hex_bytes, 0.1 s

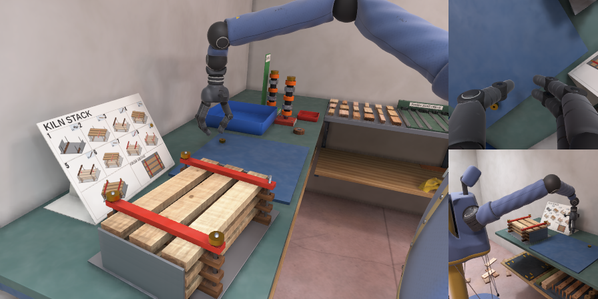R -22 388 1126, 0 100 -1, -92 -1 -40, 34, tips 0 -29 176, 15 28 178, -15 28 178. Base. Camera 1372, 2 39 92, 100 -5 0

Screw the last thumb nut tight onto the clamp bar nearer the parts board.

71D7388448087F16FFC5B800800800800800800800800800800800800
